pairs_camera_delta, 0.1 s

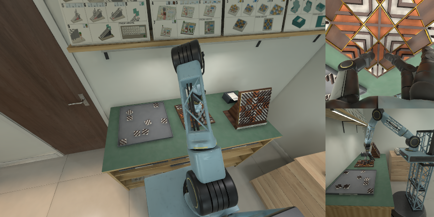R 273 71 1117, -1 69 72, 86 37 -35, 26, tips 0 -25 175, 30 115 165, 0 24 178, -30 119 162. Base. Head -14 47. Camera 920, 0 -68 -73

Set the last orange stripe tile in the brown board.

position x=-1 y=-3 z=-3 grip=+6 thumb thumb_x=+0 thumb_y=-3 thumb_z=+0 index index_x=+0 index_y=+9 index_z=-7 middle middle_x=+0 middle_y=+2 middle_z=+0 ring ring_x=+0 ring_y=+5 ring_z=-5 | base forward=+0 left=+0 turn_left=+0.0
